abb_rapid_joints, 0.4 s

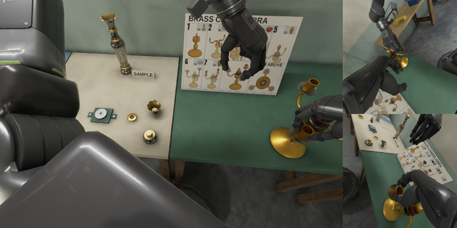R joints 117 51 -122 115 113 -37 -21, 413 -125 214, -1 0 -100, 31 95 0, 20, tips 15 30 124, 24 65 125, 6 64 125, -10 42 56, -22 42 51. L joints 123 43 -118 104 136 -51 -45, 425 99 292, 0 0 -100, -4 100 0, 36, tips 15 -21 124, 24 -73 126, 6 -72 125, -10 -40 66, -22 -39 59. Torso joints 294. Base. Head 35 57. Camera 68 40 609, 41 32 -85, 58 -82 -2
T_ROB_R: MoveAbsJ [116.9,50.8,-121.6,115.0,112.9,-37.4,-21.4], vmax, fine, tool0;
T_ROB_R: g_MoveTo 19.9;
T_ROB_R: Set_thumb [15.2,29.6,124.1];
T_ROB_R: Set_index [24.1,65.0,125.2];
T_ROB_R: Set_middle [6.3,63.9,125.3];
T_ROB_R: Set_ring [-10.0,42.2,56.1];
T_ROB_R: Set_little [-21.7,41.5,50.6];
T_ROB_L: MoveAbsJ [123.0,43.2,-117.5,103.9,136.1,-50.8,-45.5], vmax, fine, tool0;
T_ROB_L: g_MoveTo 35.9;
T_ROB_L: Set_thumb [15.3,-21.4,124.2];
T_ROB_L: Set_index [23.9,-72.6,125.6];
T_ROB_L: Set_middle [6.0,-72.1,125.1];
T_ROB_L: Set_ring [-9.9,-40.1,65.9];
T_ROB_L: Set_little [-21.7,-39.2,59.1];
Set_torso [293.7];
Set_base [0.0,0.0,0.0];
Set_head [35.3,56.6];

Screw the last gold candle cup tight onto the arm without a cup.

T_ROB_R: MoveAbsJ [123.2,49.6,-127.6,125.6,75.5,-36.0,38.8], vmax, fine, tool0;
T_ROB_R: g_MoveTo 5.4;
T_ROB_R: Set_thumb [17.4,38.5,122.1];
T_ROB_R: Set_index [23.1,60.0,124.2];
T_ROB_R: Set_middle [6.3,58.8,123.3];
T_ROB_R: Set_ring [-10.0,42.4,56.0];
T_ROB_R: Set_little [-21.2,41.1,50.8];
T_ROB_L: MoveAbsJ [123.1,43.2,-117.5,103.9,136.1,-50.8,-45.4], vmax, fine, tool0;
T_ROB_L: g_MoveTo 36.0;
T_ROB_L: Set_thumb [15.1,-21.5,124.2];
T_ROB_L: Set_index [23.8,-72.7,125.6];
T_ROB_L: Set_middle [6.1,-71.7,125.2];
T_ROB_L: Set_ring [-10.0,-40.2,65.6];
T_ROB_L: Set_little [-21.5,-39.2,59.2];
Set_base [-0.1,0.1,0.0];
